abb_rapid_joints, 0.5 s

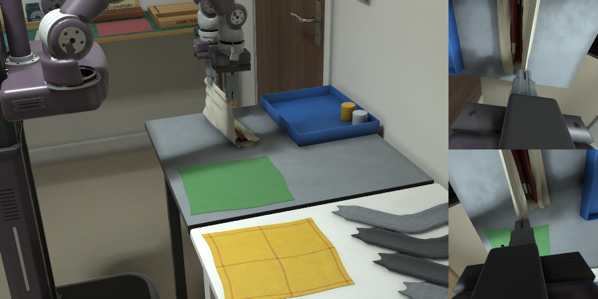R joints -13 47 -1 101 5 34 -82, 471 -85 156, -4 4 -100, 100 1 -4, 2. L joints -13 42 9 99 5 31 -81, 460 87 142, -4 -4 -100, -100 -1 4, 2. Torso joints 772. Base. Camera 70 -1647 766, 21 88 -43, 97 -25 -5
T_ROB_R: MoveAbsJ [-12.7,46.7,-0.7,101.4,5.2,34.4,-81.9], vmax, fine, tool0;
T_ROB_R: g_MoveTo 2.0;
T_ROB_L: MoveAbsJ [-12.9,42.3,9.3,99.0,5.1,31.0,-81.2], vmax, fine, tool0;
T_ROB_L: g_MoveTo 2.0;
Set_torso [772.4];
Set_base [0.0,0.0,0.0];

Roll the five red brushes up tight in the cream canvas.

T_ROB_R: MoveAbsJ [-13.3,45.7,0.8,104.2,5.6,32.4,-81.7], vmax, fine, tool0;
T_ROB_R: g_MoveTo 0.4;
T_ROB_L: MoveAbsJ [-13.2,41.7,10.5,100.9,5.9,30.0,-81.6], vmax, fine, tool0;
T_ROB_L: g_MoveTo 0.0;
Set_base [-0.1,0.0,0.0];
